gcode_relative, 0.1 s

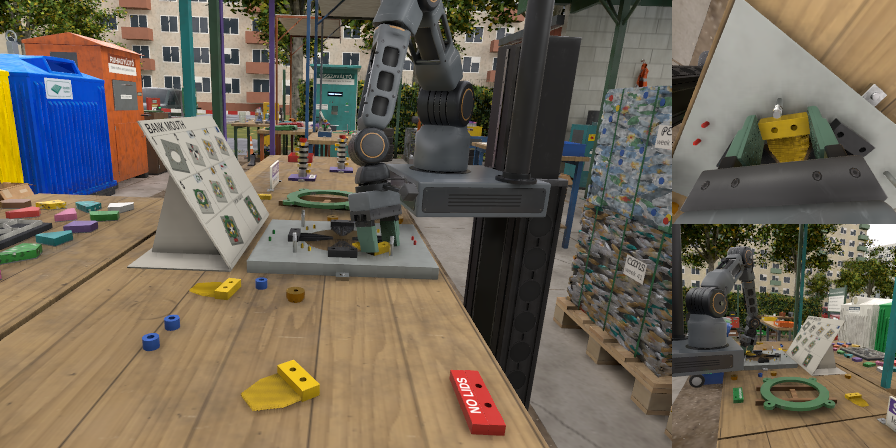R 282 297 42, -14 21 -97, 80 60 1, 55. Base. Camera 485 1105 302, -14 -96 -26, -99 13 3

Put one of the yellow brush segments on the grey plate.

G91 G1 X0.0 Y0.0 Z0.0 A0.0 B0.0 C0.0 S69.8
